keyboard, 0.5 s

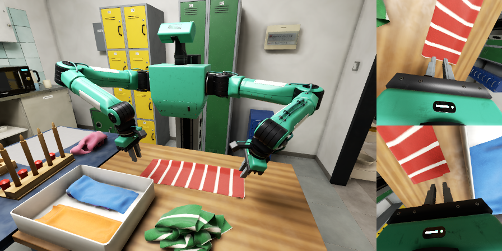R -221 406 649, 11 98 15, -44 18 -88, 18. L 204 411 550, -19 92 36, 9 -34 93, 18. Base. Camera 516, 0 38 93, 100 0 0

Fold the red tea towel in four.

R> d12 s4 e5 j1 z44 L> a8 w17 k3 q5 l1 z45
